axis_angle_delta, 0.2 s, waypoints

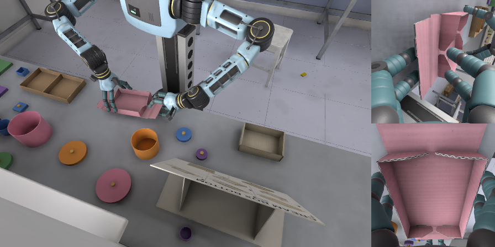R 419 69 39, -6 23 -97, -97 -24 0, 112, tips 18 -68 130, 19 67 130, -19 68 130, -19 -67 130. L 373 245 55, 21 -80 -56, 14 -54 83, 34, tips 19 25 131, 19 -25 131, -19 -25 131, -19 25 131. Base. Camera 790 680 781, -47 -32 -82, -56 83 -1

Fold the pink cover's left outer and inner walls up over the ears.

right position: 0.0 0.1 -0.1; rotation: -0.66 0.75 0.01 0.1; gripper: 10.5; thumb: 0.0 1.2 0.4; index: 0.0 -1.7 0.5; middle: 0.0 -1.8 0.5; ring: 0.0 1.7 0.5
left position: 0.3 -1.5 0.3; rotation: 0.97 0.24 0.00 0.7; gripper: 3.4; thumb: 0.0 -0.1 0.0; index: 0.0 0.0 0.0; middle: 0.0 0.0 0.0; ring: 0.0 0.0 0.0
